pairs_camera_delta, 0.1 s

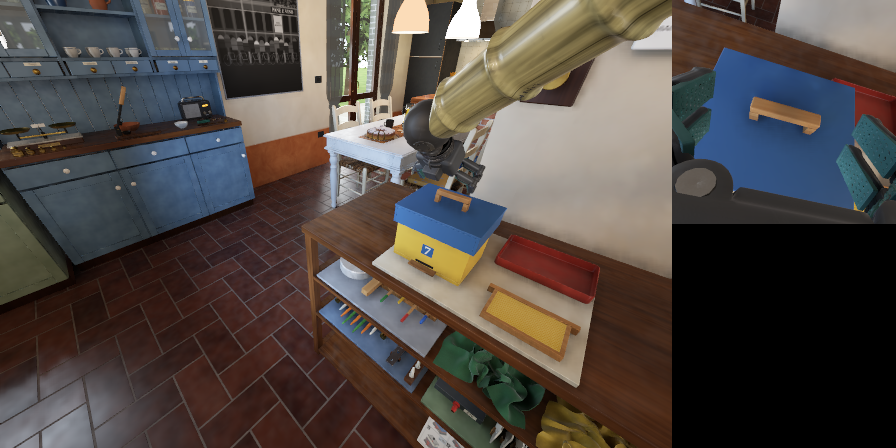R 285 -119 641, 53 24 81, 72 39 -58, 112. Base. Camera 541, 0 -83 -55

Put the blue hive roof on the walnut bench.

position x=+2 y=+2 z=+3 rotation rx=+0.0 ry=+0.2 rz=+0.1 | base forward=+0 left=+0 turn_left=+0.0
